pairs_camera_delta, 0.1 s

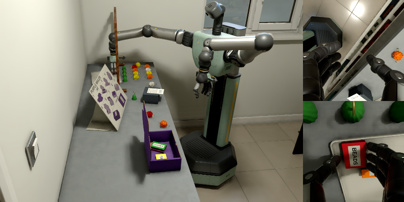R -319 -265 2405, -1 87 49, 19 48 -86, 49, tips 0 -34 145, 23 32 147, 0 33 147, -23 32 147. L 305 -43 1685, -1 87 48, -80 29 -53, 49, tips 0 34 145, 23 -33 146, 0 -32 146, -23 -32 146. Base. Camera 981, 1 -87 -49

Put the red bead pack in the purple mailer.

R: position x=+0 y=+6 z=+2 rotation rx=-0.1 ry=-0.1 rz=+0.1 grip=+1 thumb thumb_x=+0 thumb_y=+0 thumb_z=+0 index index_x=+0 index_y=+0 index_z=+0 middle middle_x=+0 middle_y=+0 middle_z=+0 ring ring_x=+0 ring_y=+0 ring_z=+0 | L: position x=+0 y=+0 z=+0 rotation rx=+0.1 ry=+0.0 rz=+0.0 grip=+1 thumb thumb_x=+0 thumb_y=+0 thumb_z=+0 index index_x=+0 index_y=+0 index_z=+0 middle middle_x=+0 middle_y=+1 middle_z=+0 ring ring_x=+0 ring_y=+0 ring_z=+0 | base forward=+0 left=+0 turn_left=+0.0
